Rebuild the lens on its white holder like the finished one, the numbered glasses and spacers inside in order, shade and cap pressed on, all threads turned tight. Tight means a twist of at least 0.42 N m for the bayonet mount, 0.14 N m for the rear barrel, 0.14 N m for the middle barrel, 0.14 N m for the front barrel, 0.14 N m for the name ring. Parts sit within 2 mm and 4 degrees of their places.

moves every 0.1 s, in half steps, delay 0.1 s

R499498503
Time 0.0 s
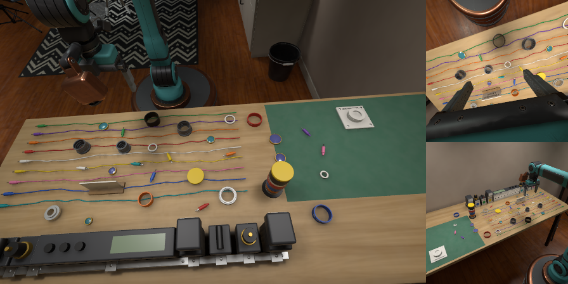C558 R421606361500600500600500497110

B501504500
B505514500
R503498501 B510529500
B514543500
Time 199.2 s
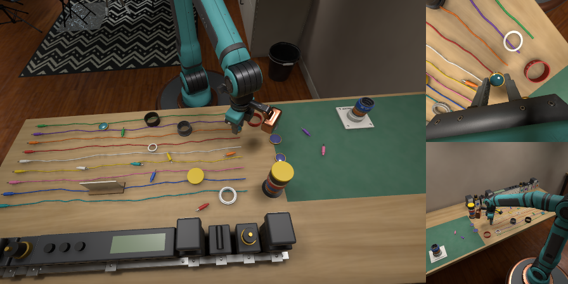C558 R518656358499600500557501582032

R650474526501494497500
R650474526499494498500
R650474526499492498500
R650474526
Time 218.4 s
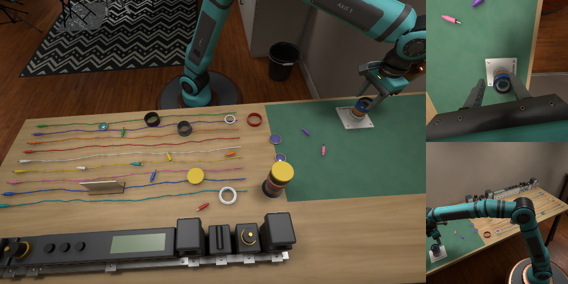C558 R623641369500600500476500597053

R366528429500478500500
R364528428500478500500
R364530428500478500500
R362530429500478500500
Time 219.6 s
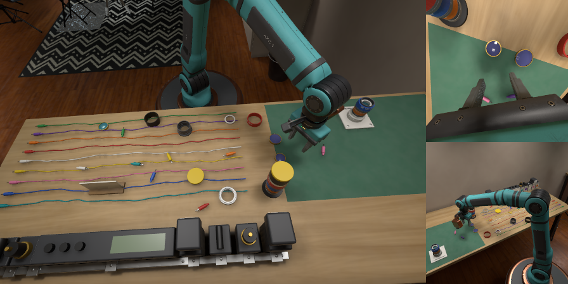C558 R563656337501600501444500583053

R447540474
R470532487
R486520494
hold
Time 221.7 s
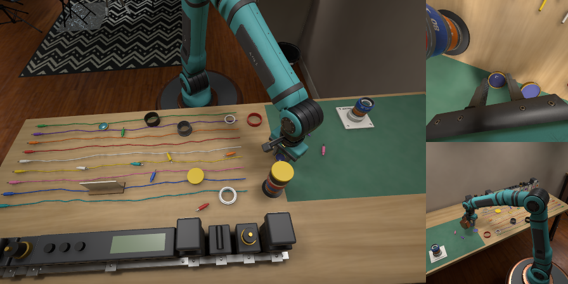C558 R552668331500600500439500580038

hold
R498498501500500500496
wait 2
R498484501
R501468502
R505450504500498500500
R514438509501494497500
R535442522501488497500
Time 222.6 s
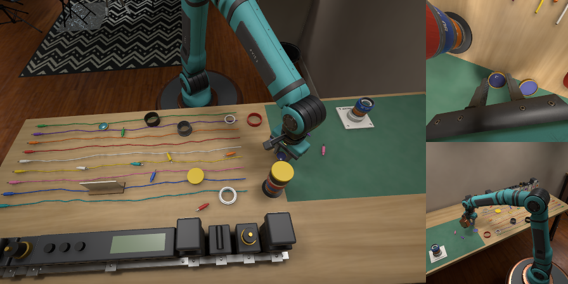C558 R552664331500600500439500579038

R559450534501484497500
R588456550501480497500
R608460562504476498500
R621460569505474497500
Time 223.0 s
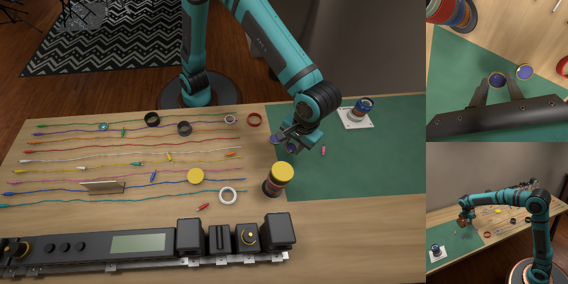C558 R561656336501600501433500574038

R627460572504474495500
R630460573504474495500
R631458575504472495500
R631460575504472495500
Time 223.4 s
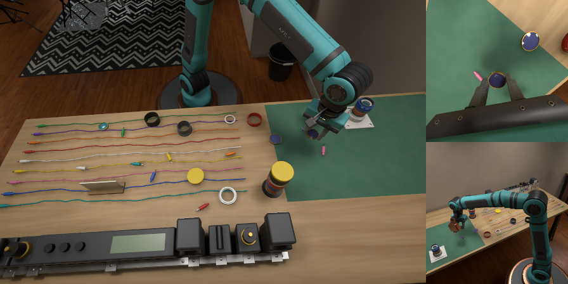C558 R581651346502600503423500564038

R631460575504472495500
R631460575504472495500
R629460576505472497500
R629460576505472497500
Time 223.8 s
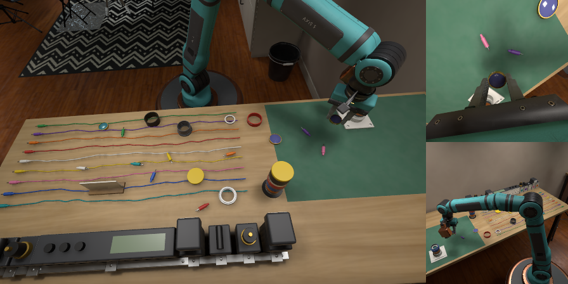C558 R601645357503600505415500552038

R628462574505474497500
R621464569505474497500
R611472563505478497500
R592486553504482498500
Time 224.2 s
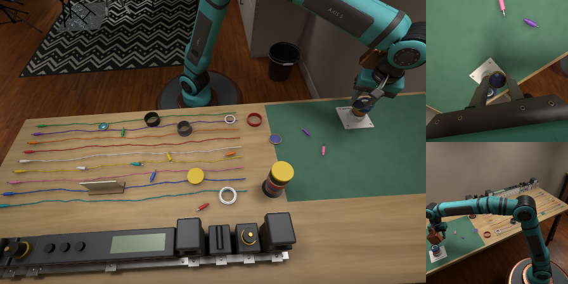C558 R621640367503600508408499540038

R573502543503486496500
R547512529
R526518518
R510514510500498500500
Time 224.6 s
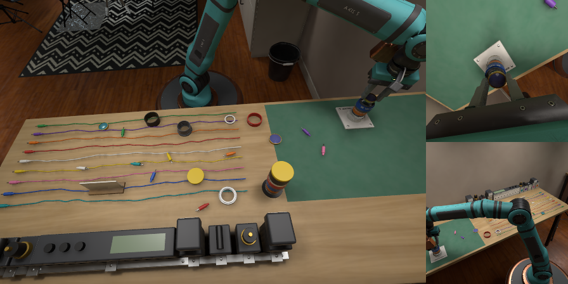C558 R632640373504599510406500533038

hold
hold
hold
hold
R498498501
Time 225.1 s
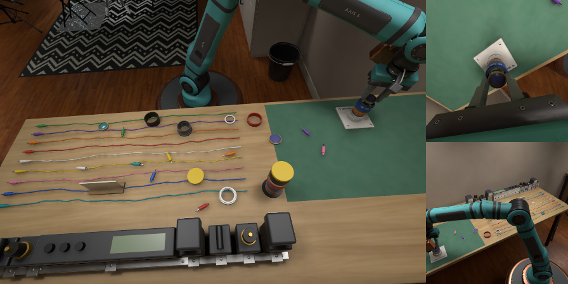C558 R633642374503599510405500532038

R498502501
R498506501
R498508501
R498508501
R497504499
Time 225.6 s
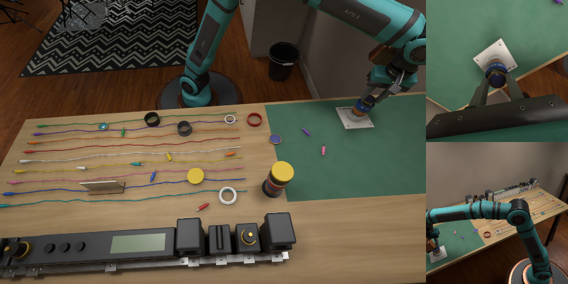C558 R633643374503599510405500532038

R496502497
R496500497497500499500
R497502499494500501500
R498502501490500503500
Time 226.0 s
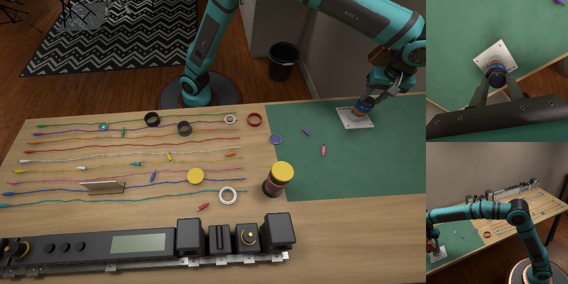C558 R633644374503599510405500532038

R499502503488500504500
R499502503485500506500
R499500503486500503500
hold
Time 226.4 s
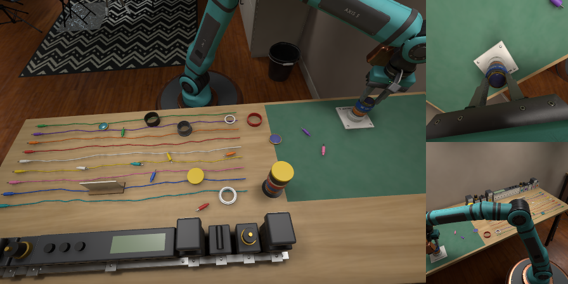C558 R633645374501600504405500532038

R499496503494500501500
hold
hold
hold
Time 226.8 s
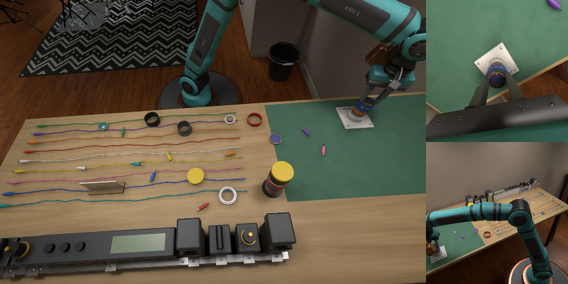C558 R633645374500600500405500532038

R498496501500500500510
R498496501500500500509
hold
hold
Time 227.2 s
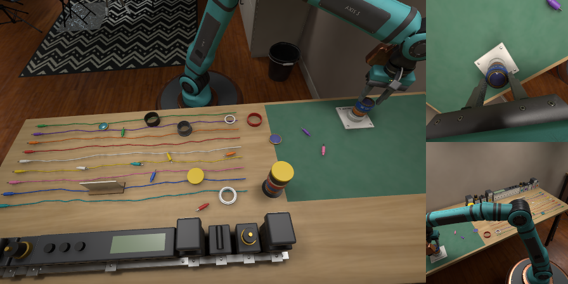C558 R633645374500600500405500532047

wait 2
R497482504500500500520
R495466503
R485446501
R472434499
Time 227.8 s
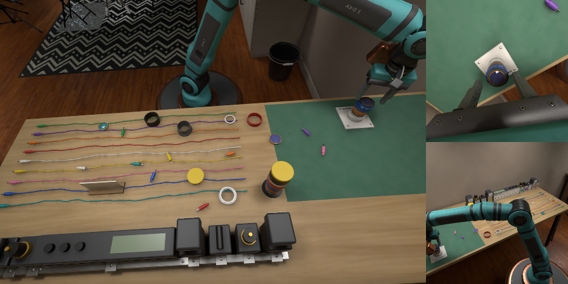C558 R633642374500600500405500532067

R447442499
R424458498
R392480497500498500500
R367496494
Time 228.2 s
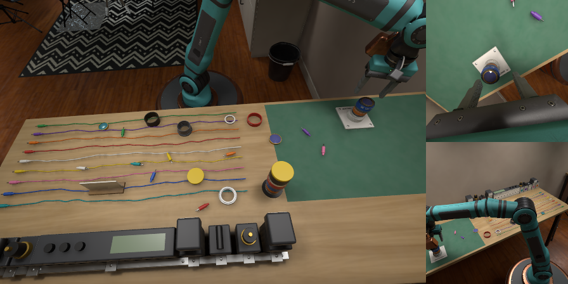C558 R625634373500600500405500532067

R351508494500496500500
R344514493
R342516494
R342516494500498500500
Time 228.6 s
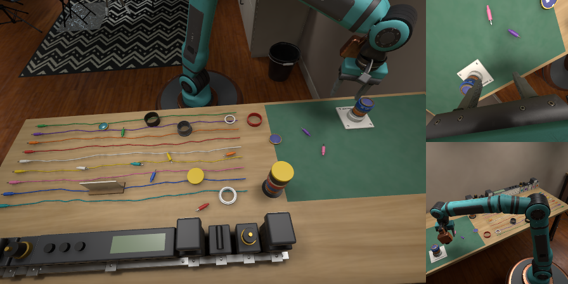C558 R601636372500600500405500530067

R341514492
R341514492500498500500
R341514492498498501500
R340516493498496501500
